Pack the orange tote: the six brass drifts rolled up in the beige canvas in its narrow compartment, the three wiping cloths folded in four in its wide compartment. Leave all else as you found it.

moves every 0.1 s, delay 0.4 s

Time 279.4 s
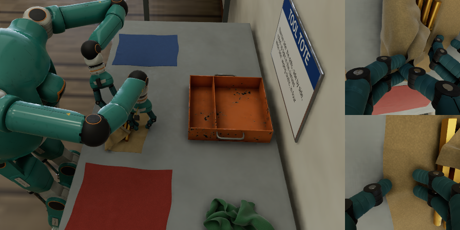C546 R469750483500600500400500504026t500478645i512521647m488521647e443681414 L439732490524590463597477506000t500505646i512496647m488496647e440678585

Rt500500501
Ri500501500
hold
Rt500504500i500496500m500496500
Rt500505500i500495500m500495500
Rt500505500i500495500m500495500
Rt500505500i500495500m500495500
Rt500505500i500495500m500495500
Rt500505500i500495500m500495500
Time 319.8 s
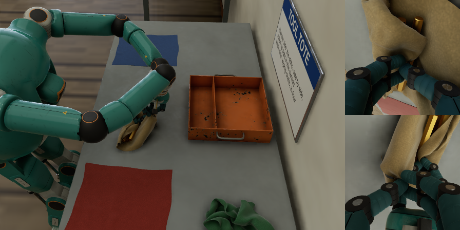C546 R479729482477594523403476499000t500498644i512506646m488507646e443676413 L465747489461585464592534481000t500504646i512496647m488496647e445690571

hold
hold
hold
hold
hold
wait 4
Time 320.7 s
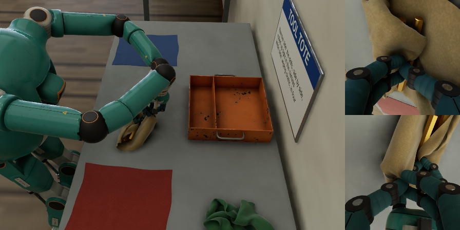C546 R479729482477594523403476499000t500498644i512506646m488507646e443676413 L465747489461585464592534481000t500504646i512496647m488496647e445690571

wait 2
R503502498499500499500 L499502500
R506505497498500498500 L499500500
R508506496498500498500 L499499500
R508507496497500497500 L499497500
R508508496497501497500 L500496499t500473483i500522488m500521489
R508508496497501497500 L500497499t500478488i500518491m500516492
R508509496497501497500 Lt500483491i500514493m500512494
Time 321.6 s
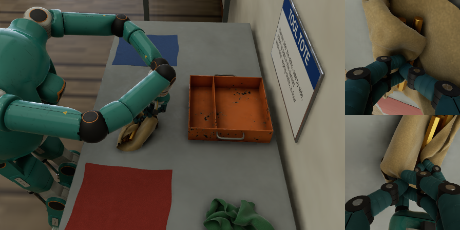C546 R481730481478595522403478499000t500498644i512506646m488507646e443676414 L465747489461585464592534481000t500504646i512496647m488496647e445690571

R508510497496501497500
R508510498496500497500
R507510499496500496500
R506510499496500496500
R506510499496501496500
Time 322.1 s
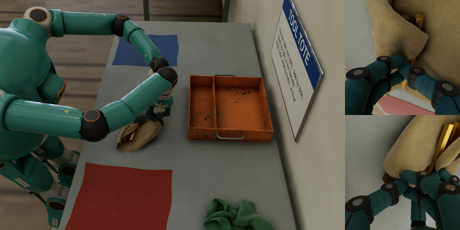C546 R485734479483597517402482501000t500498644i512506646m488507646e443677415 L465746489461585464592534481000t500505646i512495648m488496647e445689571

R506511499496501496500
R505512499496500496500
R504512499496500496500
R504511499497500496500
R503511500497500496500
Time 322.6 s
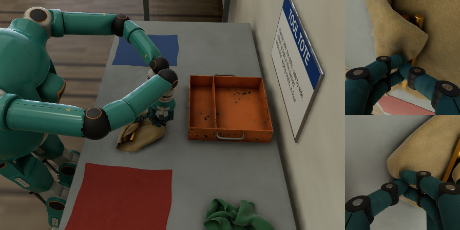C546 R488739478488599511401488502000t500498644i512506646m488507646e444678418 L465746489461585464592534481000t500505646i512495648m488496647e445689571

R503512500497500496500
R503511500497500496500
R502508500498500497500
R501505500
R501502499 L500500500
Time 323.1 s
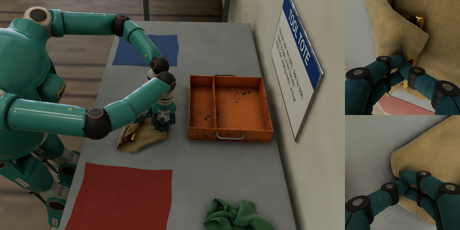C546 R491745477495600504400495504000t500498644i512506646m488507646e444680420 L465746489461585464592534481000t500505646i512495648m488496647e445689571

hold
hold
Lt500486492i500512494m500510495
L501500500t500498496i500501497m500500498
Lt500511499i500489499m500488500
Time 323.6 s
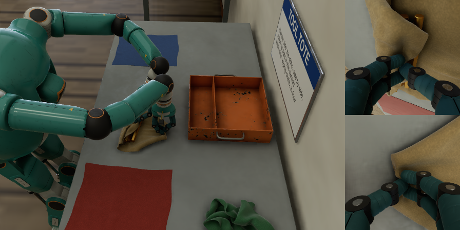C546 R492750477500600501400500504000t500498644i512506646m488507646e444682421 L465746489461585464592534481000t500505646i512495648m488496647e445689571

Lt500516500i500485499m500484500
Lt500516501i500485500m500485501
Lt500509500i500487500m500492500
Lt500503500i500490501
Li500492501
L501500500
Li500502501
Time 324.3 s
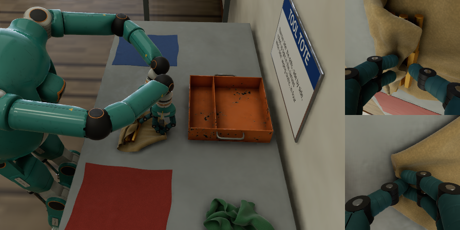C546 R492750477500600501400500504000t500498644i512506646m488507646e444682421 L465746489461585464592534481018t500519646i512485645m488483646e445689571

L503498500i500504500
L503497500i500505500
L504496500
L504496500
L504494500
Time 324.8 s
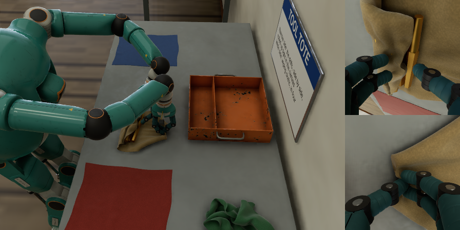C546 R492750477500600501400500504000t500498644i512506646m488507646e444682421 L465746489461585464592534481027t500522645i512475646m488480646e445689570

L504493499
L503492501501499499500
L502492505502499498500
L503491510503499496500
L504489514505498494500
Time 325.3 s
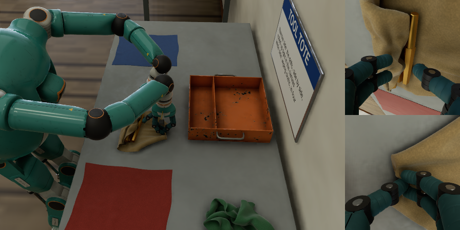C546 R492749477500600501400500504000t500498644i512506646m488507646e444682421 L467744489461585464592534481025t500522646i512480646m488480646e445688570

R500497500 L505487517506497493500
R498492501499500501500e501492501 L506489518506497493500
R497488501500500502500e501490502 L506492519506498493500e497484512
R496485501500500503500 L506496520505499494500e496486512
R494483501500500503500 L507497520505498494500
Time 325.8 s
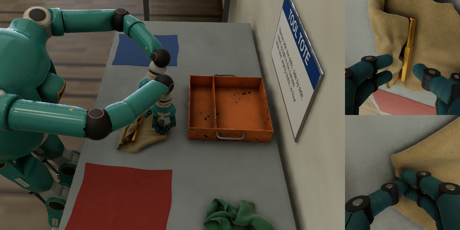C546 R492749477500600501400500504000t500498644i512506646m488507646e444682421 L469740492466588466594531483025t500522646i512480646m488480646e445683573

R492484502500500503500 L507501521505498494500
R492483503500500503500 L507500520505499493500
R491484502500500503500 L506500518505499494500
R490485502500500503500 L505500515504499495500
R490486502500500504500 L503500511503499496500
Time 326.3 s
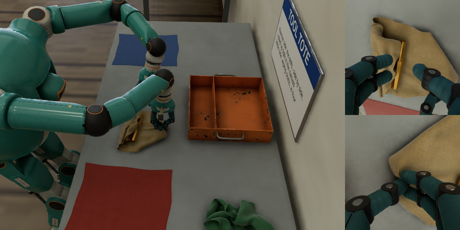C546 R490744478497600500400497504000t500498644i512506646m488507646e444677421 L472735502478594474598520490025t500522646i512480646m488480646e443676580

R489487503500500504500 L502500507
R487488503500500503500
R488490503500500503500
R491492502500500503500
R494495501
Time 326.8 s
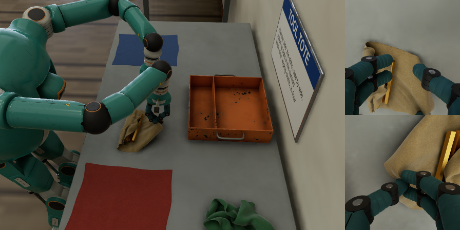C546 R485735479491600500400491504000t500498644i512506646m488507646e444674420 L476735512490598482599509494025t500522646i512480646m488480646e441673585

hold
hold
hold
L504501500497500499500t500505500i500494500m500494500
L508502500492499498500
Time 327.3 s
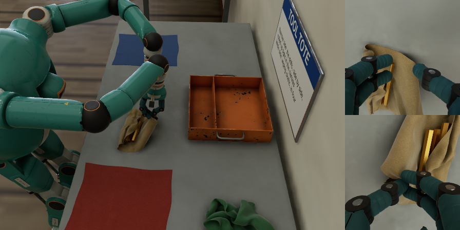C546 R479730480486599501401486504000t500498644i512506646m488507646e444672419 L476735513490598483599509494025t500522646i512480646m488480646e440672585

L512504500488498498500
L514506499485499498500t500502500
L516506499484499497500
L516506499483499497500
L515507497484499498500
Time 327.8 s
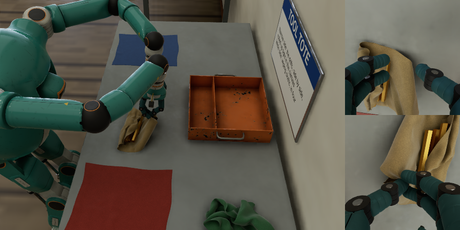C546 R479730480486599501401486504000t500498644i512506646m488507646e444672419 L478736513492597475600507495034t500526646i512475646m488475646e440674587

L514509495485499498500
L513510492485499499500
L511510491487499500500
L508508491490499500500
L504506493493500500500
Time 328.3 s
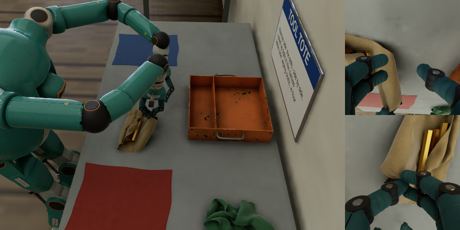C546 R479730480486599501401486504000t500498644i512506646m488507646e444672419 L486739511496587451600502495036t500527646i512474646m488474646e435682593

L502503497
L501501499499500500500
hold
hold
R496498502500500497500
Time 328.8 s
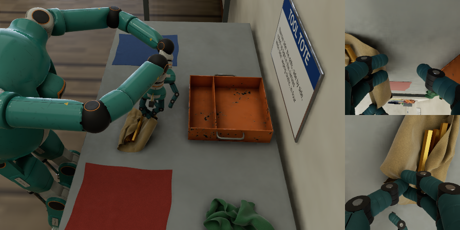C546 R479730480486599501401486504000t500498644i512506646m488507646e444672419 L491743507497575434600500496036t500527646i512474646m488474646e434692592

R491495503500500495500
R487494504500500493500e498490489
R486494504500500492500
R485494504500500491500
R485495504500500491500 L500500500
R485497503500501491500
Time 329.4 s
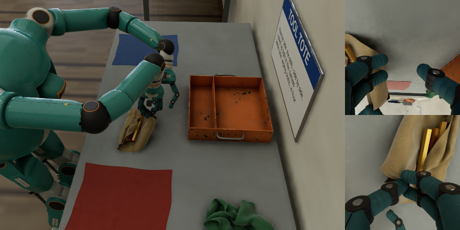C546 R478729481489599501401489504000t500498644i512506646m488507646e444671417 L491743506497574433600500496036t500527646i512474646m488474646e434692592

R485498503499501492500
R484499502499500492500
R484500503500500492500
R484501503500500492500
R485501503500500493500
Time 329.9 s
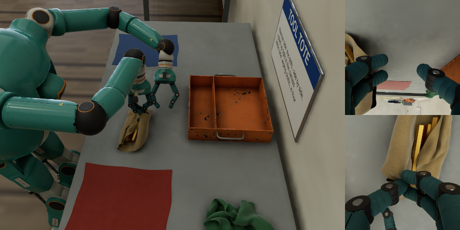C546 R470726483506600500400506504000t500499644i512506646m488507646e442667412 L491743507497574433600500496036t500527646i512474646m488474646e434692592

R487501502500500494500
R490501501500500495500
R495501501
hold
hold
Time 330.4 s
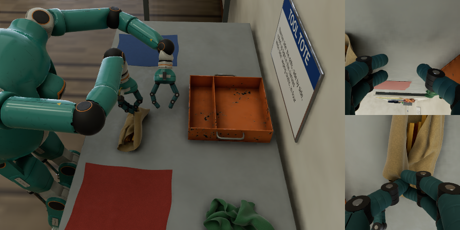C546 R462727484521598500402521504000t500499644i512506646m488507646e442665411 L491743507497574433600500496036t500527646i512474646m488474646e434692592

R499500500
hold
R499500500500500499500
R497501500500500497500
R493502500499500495500
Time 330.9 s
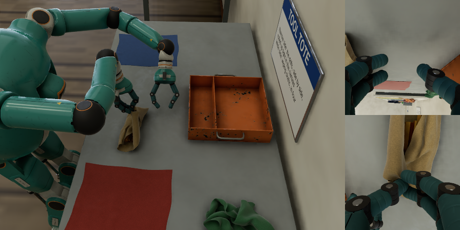C546 R459727485526597499403526504000t500499644i512506646m488507646e442665411 L491743507497574433600500496036t500527646i512474646m488474646e434692592

R489503500499500493500
R487503501500500491500
R486505501500500490500
R486506501500500490500
R487507501500500490500
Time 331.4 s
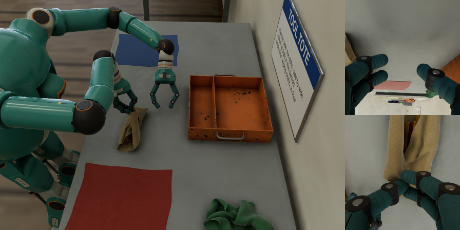C546 R458727485528596499404528504000t500499644i512506646m488507646e442665411 L491743506497574433600500496036t500527646i512474646m488474646e434692592

R487508501499500490500
R488510501499500490500
R489510500500500490500
R490511500500500491500
R491511500499500492500
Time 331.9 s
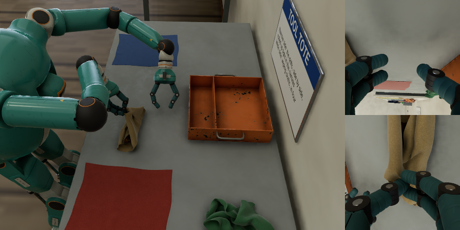C546 R452730485544590499410544504000t500499644i512506646m488507646e443666415 L491743507497574433600500496036t500527646i512474646m488474646e434692592

R492510500499500492500
R494508500500500494500
R497505501500500496500
R498503501
R499501500
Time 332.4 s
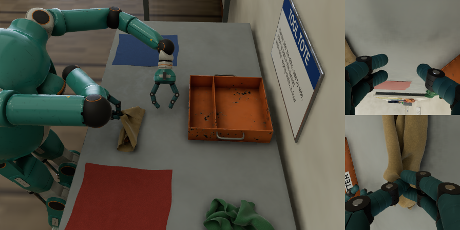C546 R446736485560580498420561503000t500499644i512506646m488507646e444670423 L491743506497574433600500496036t500527646i512474646m488474646e434692592

hold
hold
hold
hold
hold
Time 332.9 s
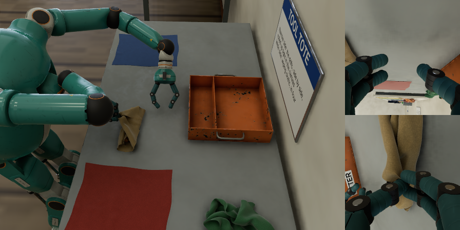C546 R444738486566575497425566503000t500499644i512506646m488507646e445673427 L491743507497574433600500496036t500527646i512474646m488474646e434692592

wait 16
R499502500501500501500 L498499499500502499500t500497500i500502500m500502500
R499504500503500502500 L497498499501505499500t500495500i500505500m500504500
R499506499504500503500 L496496498502510498500t500495500m500504500
R498507499504500504500 L494495497502513497500t500496500i500505500m500504500
R498508499504500505500 L493495496503515497500t500499500i500501500m500501500
R499509500505500505500 L493494496503515497500t500492498i500505499m500505499
R500509500505499505500 L492494496503516497500t500499500i500501500m500503500
R500510499505499505500 L492495497503516497500t500493498i500505499m500505499
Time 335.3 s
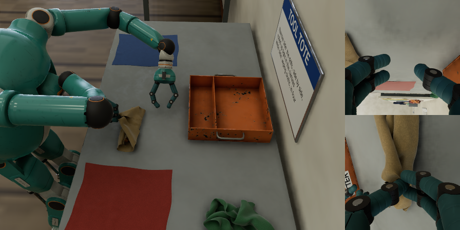C546 R444740486564577500423563505000t500499644i512506646m488507646e445674425 L490743506493575435599499488029t500523646i512478646m488477646e435692590

R500509499505500504500 L492494496503516497500t500503501i500500501m500500501
R500509499505500503500 L492494496503516497500
R500508500504499503500 L493494496503516497500t500504501
R500506500503499502500 L493494496503516496500i500499500
R500503499502500501500 L492494496503516496500
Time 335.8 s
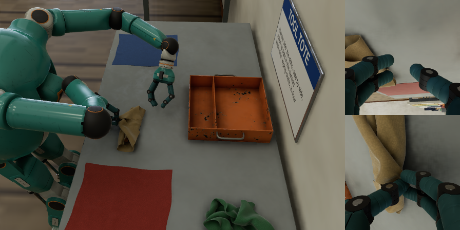C546 R443744485557582506418556509000t500499644i512506646m488507646e444677417 L486740505481579441593495463020t500518645i512481646m488481646e439689585

L491495496503516497500
L492496496503516497500
L492498496503516497500
L492499496503515497500
L492500496503515497500
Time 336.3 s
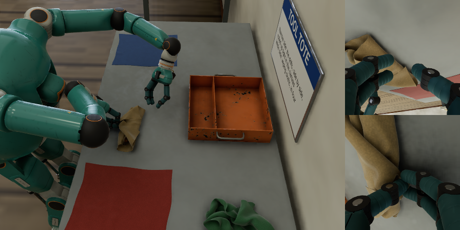C546 R444748485553584513415551513000t500499644i512506646m488507646e443680412 L481737502470584454575492435022t500520645i512481647m488481647e443686578

L491500496503516496500
L491500496503516496500
L491500496503516497500
L492500496503516497500
L492501496503516497500
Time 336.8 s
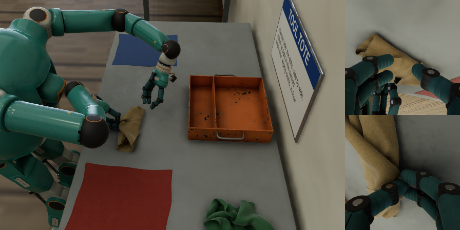C546 R444748485553584513415551513000t500499644i512506646m488507646e442680412 L477736501463588469553492416023t500520645i512481647m488481647e445684572

L491501496503516497500
L491500496503515497500
L491500496503514497500
L493500497503512497500
L494500497502510497500
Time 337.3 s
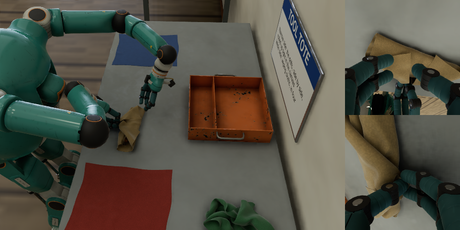C546 R444748485553584513415551513000t500499644i512506646m488507646e442680412 L472736499462591485525495403023t500520645i512481647m488481647e447682566

L496500498501508498500
L497500499501505499500
L499500500501502500500
hold
L500500500
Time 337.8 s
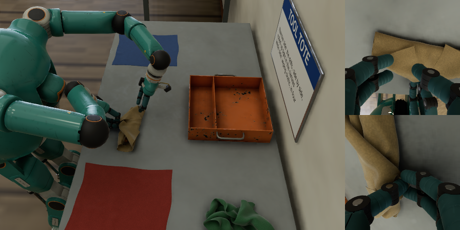C546 R444748485553584513415551513000t500499644i512506646m488507646e442680412 L468736497465594499501499400023t500520645i512481647m488481647e448680561

hold
hold
hold
hold
hold
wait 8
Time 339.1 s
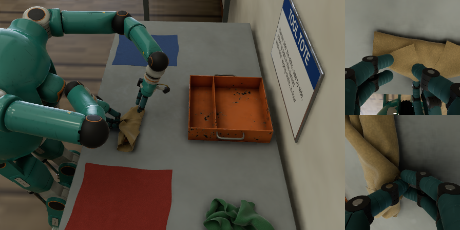C546 R444748485553584513415551513000t500499644i512506646m488507646e442680412 L467736497466594501496500400023t500520645i512481647m488481647e448680560

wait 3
L498503500500500499500
L496505500500500498500
L494508501500500497500
L493509501499500496500
L493510501499500496500
L493510501500500496500
L495510501500500497500
L496509500
L497507500
